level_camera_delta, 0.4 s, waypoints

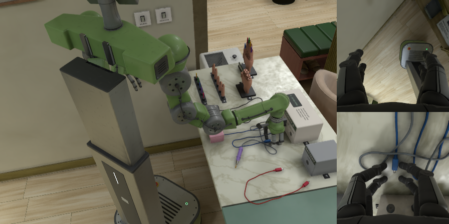R 381 1211 987, 0 100 0, -19 1 98, 25, tips 18 -20 146, 18 21 146, -18 21 147, -18 -21 147. L -357 1125 1421, 0 100 0, 80 0 -60, 126, tips 18 74 147, 18 -74 147, -18 -74 147, -18 74 147. Base. Camera 1227, -8 70 71, 99 11 0

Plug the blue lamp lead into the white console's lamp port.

R460501496501511501502t500498500i500501501m500500500r500500500 L500500500500500500500
